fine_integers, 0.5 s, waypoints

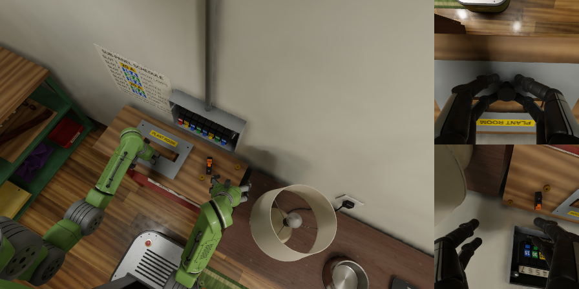R 518 -199 1114, 57 0 -82, -23 96 -16, 91, tips 18 -53 147, 18 53 147, -18 54 147, -18 -53 147. L 520 207 879, 11 0 -99, 0 100 0, 24, tips 18 20 146, 18 -20 146, -18 -20 147, -18 20 146. Base. Camera 296 -211 1972, 36 14 -92, 45 -89 4
51799,-19900,111410,-3550,25116,-1079,9063,1842,-5339,14681,1842,5324,14670,-1842,5360,14667,-1842,-5322,14670,52002,20687,87907,-23,30340,2,2354,1846,1988,14630,1842,-1966,14647,-1842,-1981,14662,-1842,1979,14632,0,0,0

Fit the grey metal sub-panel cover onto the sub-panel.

51814,-19873,111431,-3551,25117,-1081,9074,1842,-5327,14696,1842,5351,14668,-1842,5325,14692,-1842,-5283,14695,52071,20712,88870,45,30216,25,829,1846,1192,14625,1842,-1111,14639,-1842,-1041,14666,-1842,1212,14635,-59,-58,-1
